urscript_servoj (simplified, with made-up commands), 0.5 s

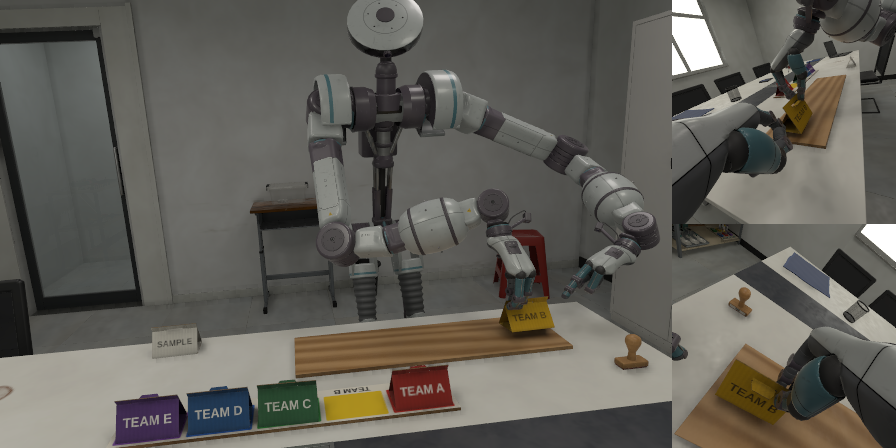R joints 42 6 -62 100 4 -97 66, 549 182 99, -12 0 -99, 99 -5 -12, 0, tips 21 47 153, 30 67 155, 5 68 154. L joints 22 67 -36 86 129 -55 -71, 502 411 66, -14 -39 -91, -58 78 -24, 0, tips 44 -96 117, 40 -136 150, 7 -50 80. Torso joints 556. Base. Camera 1549 -427 564, -97 15 -21, 16 99 -6
right: servoj([0.7409, 0.0987, -1.0906, 1.7387, 0.0706, -1.6977, 1.1436])
right: rq_move(255)
right: set_thumb([0.021, 0.047, 0.153])
right: set_index([0.030, 0.067, 0.155])
right: set_middle([0.005, 0.068, 0.154])
left: servoj([0.3759, 1.1651, -0.6367, 1.5085, 2.2481, -0.9554, -1.2358])
left: rq_move(255)
left: set_thumb([0.044, -0.096, 0.117])
left: set_index([0.040, -0.136, 0.150])
left: set_middle([0.007, -0.050, 0.080])
set_torso([0.556])
set_base([0.000, 0.000, 0.0000])

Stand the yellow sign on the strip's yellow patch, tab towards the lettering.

right: servoj([0.7401, 0.2430, -1.0249, 1.8503, 0.1594, -1.6914, 1.0972])
right: set_thumb([0.022, 0.049, 0.153])
right: set_index([0.030, 0.065, 0.155])
right: set_middle([0.006, 0.067, 0.154])
left: set_index([0.040, -0.136, 0.149])
set_base([0.000, 0.000, -0.0001])
